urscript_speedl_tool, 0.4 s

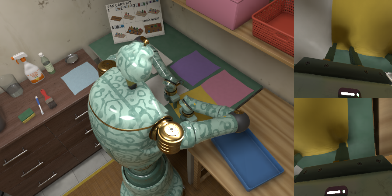R 68 1224 723, 1 100 0, 47 -1 -88, 0. L -13 1217 874, 1 100 -2, 48 -2 -88, 40. Base. Camera 1237, -11 79 61, 99 14 0

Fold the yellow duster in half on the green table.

speedl(in_tool([0.000, 0.000, 0.000, 0.00, 0.00, 0.00]), a=5) # right
rq_move(255) # right
speedl(in_tool([0.000, -0.001, 0.021, 0.00, 0.00, 0.00]), a=5) # left
rq_move(162) # left
set_base([0.000, 0.000, 0.000])
